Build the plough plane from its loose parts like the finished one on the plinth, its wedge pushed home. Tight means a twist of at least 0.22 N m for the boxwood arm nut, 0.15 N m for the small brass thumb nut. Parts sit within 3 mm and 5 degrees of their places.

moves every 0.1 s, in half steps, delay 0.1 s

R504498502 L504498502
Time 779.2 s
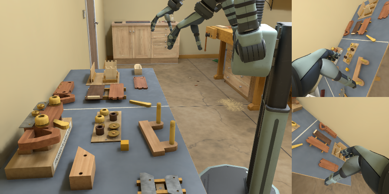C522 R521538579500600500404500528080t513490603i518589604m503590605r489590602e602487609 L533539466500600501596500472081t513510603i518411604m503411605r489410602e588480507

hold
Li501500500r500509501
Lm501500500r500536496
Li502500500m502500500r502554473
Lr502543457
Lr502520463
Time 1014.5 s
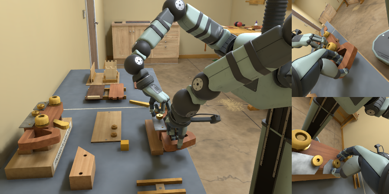C522 R512598453500600499592500461035t513515604i520563606m505563606r492534555e528511505 L525605420500600500513500401018t513476605i520444605m506447605r492464547e574513366

R504500502502400500500t500503501i500496500m500496500
R504500502500420500500t500507501i500494500m500494500
R504500502500448500500t500510500i500494500
R504498504500478500500t500506500i500494500m500494500
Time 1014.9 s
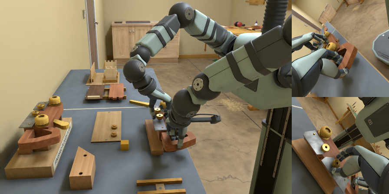C522 R512598452500600499595500533029t513518605i520560606m505560606r492534555e533515487 L525605419500600500513500401018t513476605i520444605m506447605r492464547e574513366

Rt500502499i500498499m500499499
R502500504t500506498i499498499m500498499r500500499
Rt501512496i499496498m500497498r500500497
Rt501510497i499497499
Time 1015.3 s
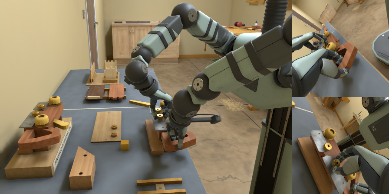C522 R512598452500600499591500542021t513521605i520555605m505556605r492534555e535515484 L525605419500600500513500401018t513476605i520444605m506447605r492464547e574513366

R504498504500526500500t501510498i500496499
R504498504500568500500i500495499r500500498 Lt500477492i498511497
R502498504500600500500t501511497m500497499r500500498
R500496504500610500500t502512497i499494499r500500498
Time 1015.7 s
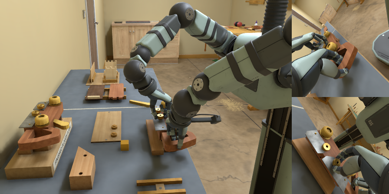C522 R512598452500600500596500528019t512523604i520555605m505554604r492534552e532515490 L525605419500600500513500401018t513476605i520444605m506447605r492464547e574513366

R502496504498610500500t503514496i499493498m500496498r500500498
R502496502498610500500t504515496i498492498m500495498r500500498e492478600 Lt500484495i500507498m499507497
R502496502498612500500r500500498 Lt501482494i499508498m499508497
R502496502500610500500t504516495i498491497m500494498r500501498 Lt500484495i499507498
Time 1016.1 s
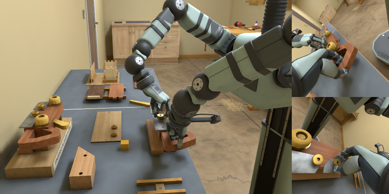C522 R512598453500600500581500442017t511524604i520555605m505554604r492534550e528510510 L525605419500600500513500401018t512476605i520444605m505447605r492464547e574513366

R502496502500610500500 Lm500507497
R500496500498610500500
R500496500498610500500
R500496500500610500500m500495499r500501499 Lt501484495
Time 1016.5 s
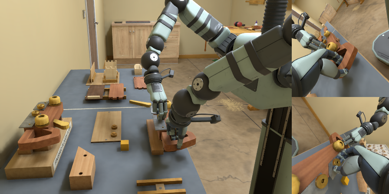C522 R512598453500600500512500401017t512524604i520555605m505553604r492535548e532504525 L525605419500600500513500401019t512476604i520444605m505447605r492464547e574513366

R500496500500608500500
R500498500500606502500e519478447
R500498500500602502500e502500440
R498498500498600500500e491516427 Lt501483495i500508498m499508497
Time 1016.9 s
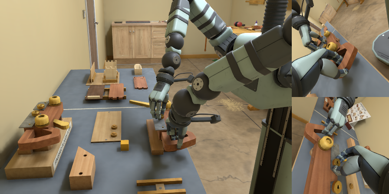C522 R512598453500600500437500422017t512524604i520555605m505553604r492536547e538497519 L525605419500600500513500401019t512476604i520444605m505447605r492464547e574513366

R498498500498602500500e498518404 Lt501480493i500509497m499509496
R498498500500608500500 Lt502478492i499510497m500510495
R498498500500606500500t502512497i499493499m500497499e531516388 Lt502477492i499511497m500511496
R500498500500590502500t501504500i500498500m500499500
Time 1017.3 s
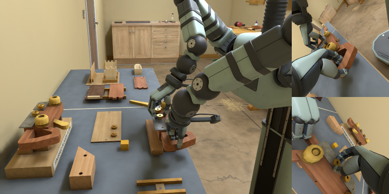C522 R512598453501600499401501487017t512524604i520555605m505553604r492536547e539499500 L524605420500600500513500401018t512476604i520444605m505447605r492464547e574513366

R500498502500568500500t501500500i500501500m500501500
R500498502500536498500t501500500
R502500502500512500500i500502500m500501500
R502500502t501500499i500502500m500502500
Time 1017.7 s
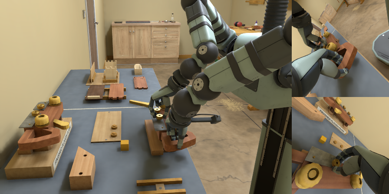C522 R512598453500600499407500536021t512521605i520555605m505554605r492536547e543503487 L525605419500600500514500401018t513476604i521444605m505447606r492464547e574513366

Rt501498499i500504500m500504500
Rt501494499i500506500m500507500r500499503
Rt501494500m500507501r500499504
Rt500496500r500499505 Lt500479492
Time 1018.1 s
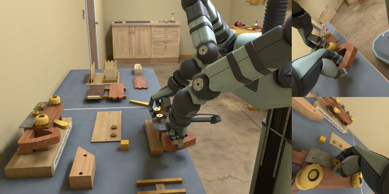C522 R511598453499600499407500536027t512519604i520560605m505558605r492536547e543503486 L525605419500600500514500401018t513476605i521444605m505447606r492464547e574513366

Rt500499500r500499505
Rr500499504
Rr500499503
R502498504500490500500 Lt500477492
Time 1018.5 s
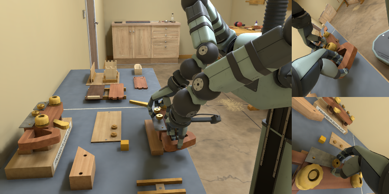C522 R511598453499600499407500536034t513515604i520562605m505562606r492534554e543503486 L525605419500600500514500401018t513476604i521444605m505447606r492464547e574513366

R502498504500450500500
R502498504500410500500e471484580
R502498504500396500500
R502500504500396500500e473490611 Lt500479492
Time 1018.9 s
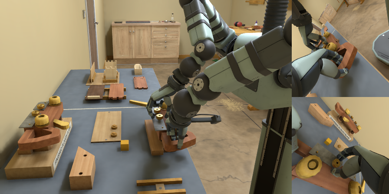C522 R512598453500600500400500502034t513515604i520563605m505562606r492534555e540500495 L525605419500600500514500401018t513476604i521444605m505447606r492464547e574513366

R502500502500396500500e494484600
R502498500500398502500e505484580
R502496500500398502500e496500570
R502496500500394500500
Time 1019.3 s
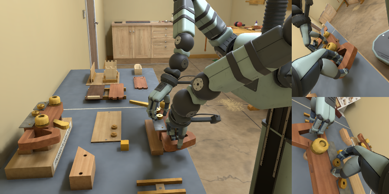C522 R512598453500600500427500432034t513515604i520563605m505562606r492534555e538497516 L525605419500600500514500401018t513477604i521444605m505447606r492464547e574513366

R502498500500392500500 Lt500477492m499510495
R500498502498390500500
R502498502500388500500
R504500500500388502500
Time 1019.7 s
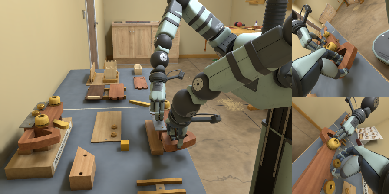C522 R512598453500600500497500400034t513515604i520563605m505562606r492534555e533503526 L525605420500600500514500401018t513477604i521444605m505447605r492464547e574513366

R504500500500388502500
R504500500500388500500
R504500500502390500500
R506500500502390500500
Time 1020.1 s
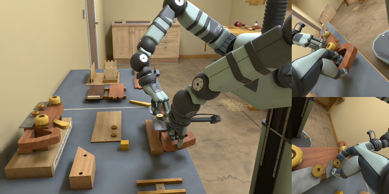C522 R512598453499600499572500431034t513515604i520563605m505562606r492534555e529509514 L525605420500600500514500401018t513476604i521444605m505447605r492464547e574513366

R506500502500390500500
R506500502500390500500m500499499
R504500502502404500500t500504500i500496500m500495499
R504498502502426500500t500507500i500493500m500495500
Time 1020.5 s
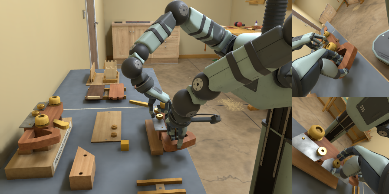C522 R512598453500600499600500506034t513515604i520563605m505562605r492534555e530514494 L525605419500600500514500401018t513476604i521444605m505447605r492464547e574513366

R504498502500456500500t500510500i500495500
Rt500503500i500495500m500496500
R502500504500498500500t500497500i500496500m500495500
R502500504500500500500t500502500i500499500m500499500
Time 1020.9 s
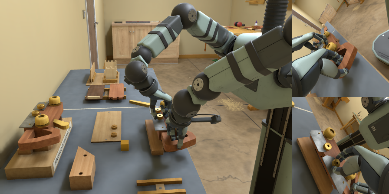C522 R512598452500600499591500541022t513521604i520556605m505557605r492534555e534515484 L525605419500600500514500401018t513476604i521444605m505447605r492464547e574513366

Rt501509498i499497499m500498499r500501498
R502498502500534502500t501514497i499495498m500497498r500500497
R502500502500578500500t500508498i499497499m500499499
R502498504498604500500t501509498i499495499m500497499r500500498
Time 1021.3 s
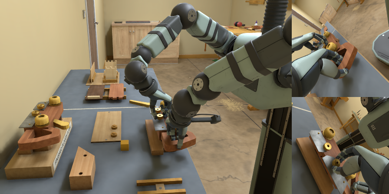C522 R512598452500600500592500539019t513522604i520555605m505554605r492534554e533515486 L525605419500600500513500401018t513476604i521444605m505447605r492464547e574513366

R502498506498610500500t502510498i499494499m500496499r500500498
R502498504500610500500m500495499r500500498
R502496502500610498500t503512497i499493498m500495498r500500498e494480598
R502496502498610500500t503514496i499492498m500494498r500500498
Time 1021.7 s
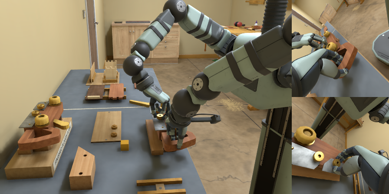C522 R512598453500600500590500456018t511523604i520555605m505554605r492534551e529511506 L525605419500600500513500401018t512476604i521444605m505447605r492464547e574513366

R502498504498610500500t503515496r500500498
R502498504500610500500r500501498
R500498502500610500500i499491497m500494497
R500498502500610500500t504514496m500493497
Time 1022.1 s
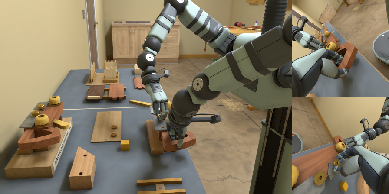C522 R512598453500600500528500404017t511524604i520555605m505554605r492534548e531505523 L525605420500600500513500401018t512476604i521444605m505447605r492464547e574513366

R502498502500610500500r499501499e525470490
R502498502500608500500m500494498
R500498502500604500500e513482445
R500498500500602502500e498504436
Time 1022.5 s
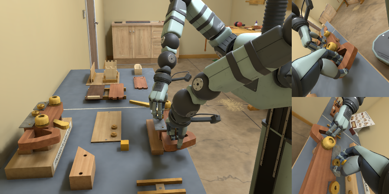C522 R512598453501600500449500414017t512524604i520554605m505553604r491536547e537498522 L525605420500600500513500401018t512476604i521444605m505447605r492464547e574513366

R500498500500600502500e489520421
R498498500500602500500e502518398
R498498500500608500500
R498498500500604500500t502510498i499495499m500497499
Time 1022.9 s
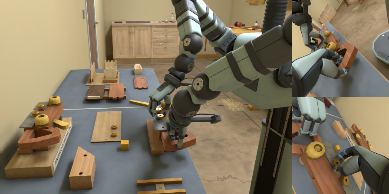C522 R512598454501600500404501471017t512523604i520554605m505552604r491536547e537500506 L525605420500600500514500401018t512476604i521444605m504447605r492464547e574513366

R500498502500586502500t500502500i500499500m500499500
R500498504500562500500t501500500i500501500m500501500
R500500504500532500500t501500500m500501500
Ri500502500m500502500
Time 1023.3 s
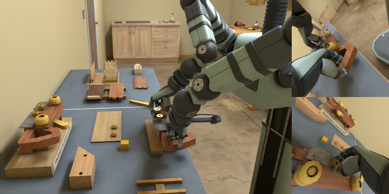C522 R512598453500600499406500533019t511521605i521554605m505552605r491536547e542502488 L525605419500600500514500401018t512476604i520444605m504447605r492464547e574513366

Rt501500499i500502500m500502500
R502498502t502497499i500505500m500504500
Rt502494499i500507500m500508500r500499503
Rt502494500r501498505
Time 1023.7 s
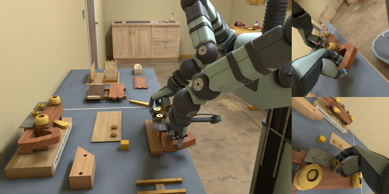C522 R511598453500600499407500537024t511519604i521557605m505555604r491536547e543503487 L525605419500600500514500401018t512476604i520444605m504447605r492464547e574513366

Rt500497500r501499506
Rt500500501m500502501r500499505
Ri499500500
Rr500500502
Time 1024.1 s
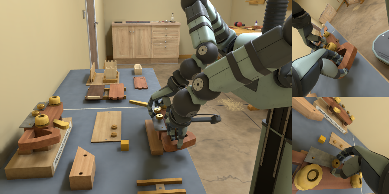C522 R511598453500600499407500537035t513515604i521563605m505562605r492534553e543503487 L525605419500600500514500401018t512476604i520444605m504447605r492464547e574513366

R502500502500482500500
R502500502500440500500e481490549 Li498512496
R502500504500406500500
R502498504500394500500
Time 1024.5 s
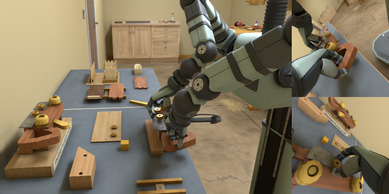C522 R511598453500600500403500526034t513515605i520563605m505563605r492534555e541502491 L525605419500600500514500401018t512476604i520444605m504447605r492464547e574513366

R502498502500396500500e479488611
R504500502500398500500e496484596
R504498500500398500500e505486576
R502496500498396502500e492504570
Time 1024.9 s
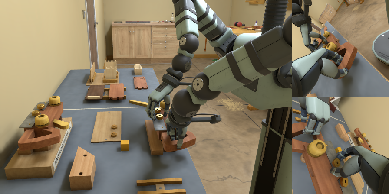C522 R512599453500600500417501444034t513515605i520562605m505563605r492534555e537498513 L525605419500600500514500401018t512476604i520444605m504447605r492464547e574513366

R502496500498394502500
R502498502500392500500
R500500502500390500500
R502500500500388500500
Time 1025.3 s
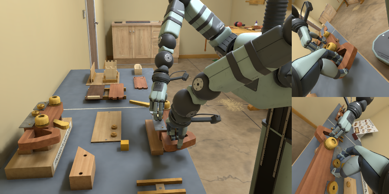C522 R512598453500600500471499404034t513515605i520562605m505563605r492534555e534501525 L525605419500600500514500401018t512476604i520444605m504447605r492464547e574513366

R504500500500388502500
R504500500500388502500
R504500500500390500500
R504500500502390500500
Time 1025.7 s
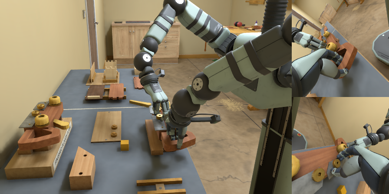C522 R512598453499600499560500420034t513515605i520562605m505563605r492534555e529508518 L525605420500600500513500401018t512476604i520444605m504447605r492464547e574513366

R506500500502390500500
R506500502502390500500
R506500502500392500500t500502500i500499500m500498500
R504498502500408500500t500506500i500495500m500495500
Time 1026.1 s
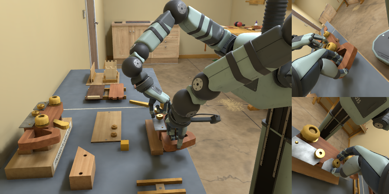C522 R512599453500600499599500489034t513515605i520562605m505563605r492534555e529513497 L525605419500600500513500401018t512476604i520444605m504447605r492464547e574513366

R504498502500430500500i500492500m500494500
R502498504500462502500t500506500i500495500m500494500
R502500504500488502500t500505500i500495500m500494500
R502500504500498500500t500502499i500499500m500499499
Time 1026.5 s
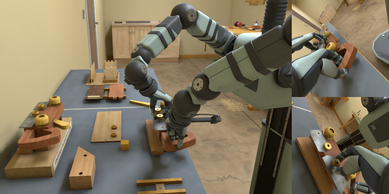C522 R512598452500600499591500541023t513521605i520556605m505557606r492534555e534515484 L525605419500600500513500401018t512476604i520444605m504447605r492464547e574513366

Rt500508497i500496499m500498498r500500499
Rt501515495i499494498m500495497r500500497
R504498502500506500500t501517495i499492498m500494498
R504498502500542500500m500494498
